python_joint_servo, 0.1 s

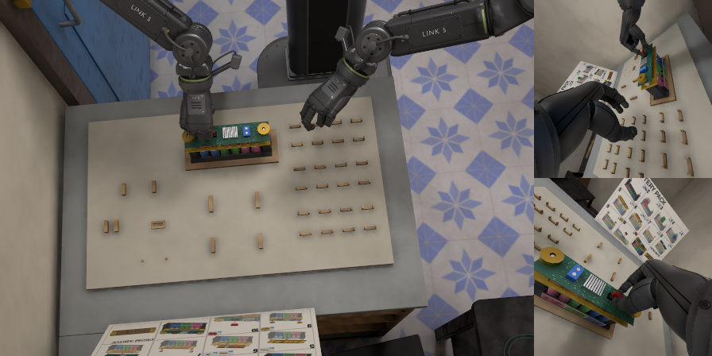R joints 49 73 -92 119 9 -50 89, 427 -304 120, 5 -1 -100, 99 -10 5, 0, tips 13 28 105, 14 45 106, 5 38 53, -9 36 47, -18 35 43. L joints 69 22 -111 107 12 -41 65, 424 -79 142, 19 -11 -98, -52 83 -20, 33, tips 13 -17 105, 20 -63 105, 5 -62 106, -8 -34 55, -18 -33 50. Torso joints 925. Base. Camera 961 -153 1364, -32 -3 -95, 7 100 -6
right.servo_j([0.854, 1.273, -1.614, 2.081, 0.150, -0.879, 1.554])
right.gripper.move(0.000)
right.move_thumb(0.013, 0.028, 0.105)
right.move_index(0.014, 0.045, 0.106)
right.move_middle(0.005, 0.038, 0.053)
right.move_ring(-0.009, 0.036, 0.047)
right.move_little(-0.018, 0.035, 0.043)
left.servo_j([1.207, 0.383, -1.941, 1.868, 0.201, -0.721, 1.134])
left.gripper.move(0.033)
left.move_thumb(0.013, -0.017, 0.105)
left.move_index(0.020, -0.063, 0.105)
left.move_middle(0.005, -0.062, 0.106)
left.move_ring(-0.008, -0.034, 0.055)
left.move_little(-0.018, -0.033, 0.050)
torso.move(0.925)
base.move(0.000, 0.000, 0.000)

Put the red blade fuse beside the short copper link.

right.servo_j([0.853, 1.272, -1.614, 2.081, 0.148, -0.879, 1.555])
right.gripper.move(0.011)
right.move_thumb(0.013, 0.022, 0.105)
right.move_index(0.013, 0.054, 0.106)
right.move_middle(0.005, 0.038, 0.056)
right.move_ring(-0.009, 0.035, 0.049)
right.move_little(-0.018, 0.034, 0.045)
left.servo_j([1.207, 0.383, -1.941, 1.869, 0.200, -0.721, 1.134])
left.move_index(0.021, -0.063, 0.105)
left.move_ring(-0.009, -0.034, 0.054)
left.move_little(-0.018, -0.033, 0.049)
